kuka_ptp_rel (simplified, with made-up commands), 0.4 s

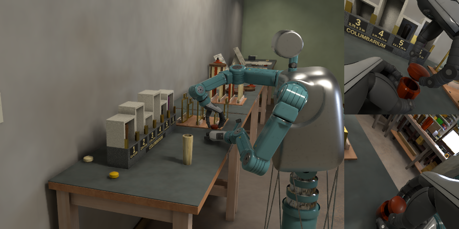R joints 104 17 -108 74 117 -107 -149, 471 -151 74, 0 0 -100, -91 -42 0, 37, tips 15 20 124, 21 72 126, 4 72 125. L joints 32 8 -69 100 -33 -49 134, 469 -145 14, 32 -87 -38, -94 -34 -1, 38, tips 16 -19 124, 21 -73 125, 4 -71 125. Torso joints 238. Base. Camera 89 1712 612, 31 -92 -25, -95 -32 1

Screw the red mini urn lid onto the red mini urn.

R: PTP_REL {A1 -1.89, A2 -0.27, A3 -0.29, A4 -0.62, A5 -1.47, A6 1.22, A7 -0.41}
R: GRIP(21.1)
R: SET_thumb({thumb_x 0.2, thumb_y 11.4, thumb_z -3.4})
R: SET_index({index_x -0.8, index_y -7.7, index_z -1.7})
R: SET_middle({middle_x -0.2, middle_y -3.8, middle_z -1.0})
L: PTP_REL {A1 -0.46, A2 -0.09, A3 0.13, A4 -0.67, A5 -1.74, A6 1.14, A7 0.86}
L: GRIP(21.6)
L: SET_thumb({thumb_x 1.2, thumb_y -14.6, thumb_z -4.0})
L: SET_index({index_x -0.6, index_y 8.1, index_z -2.4})
L: SET_middle({middle_x 0.8, middle_y 4.6, middle_z -1.4})
